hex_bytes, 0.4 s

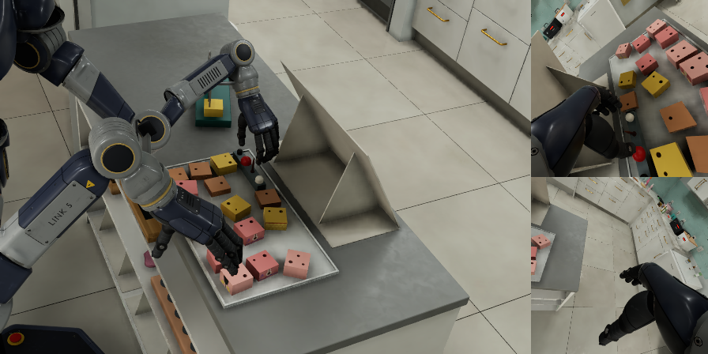R -35 790 778, 0 100 0, 100 0 0, 96, tips 15 -12 123, 21 106 124, 4 106 125, -13 107 122, -28 104 102. L 63 1047 1400, -1 100 1, -58 -1 81, 66, tips 15 -6 125, 21 -88 125, 4 -87 125, -12 -88 122, -28 -90 109. Base. Camera 1151, 6 63 78, 100 -9 0

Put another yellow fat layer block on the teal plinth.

7FB8008028008008000008008008008008008008008008008008008008008008008EA40F8C18007F9B96503800800800800800800800800800800800800800800800800800800
